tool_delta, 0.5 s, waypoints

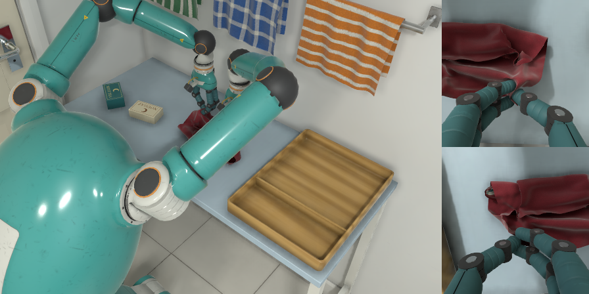R 56 890 1043, -2 100 -1, -75 -1 66, 0, tips 0 -2 144, 12 8 146, -12 2 145. L -46 889 1144, 0 100 0, -75 0 66, 0, tips 0 4 146, 12 -7 147, -12 -8 147. Base. Camera 966, 1 68 73, 100 -1 0

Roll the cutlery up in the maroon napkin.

R510495496t500507497i500493497m500495498 L511506495500500500501t500489495i500509497m500509497 B500500500
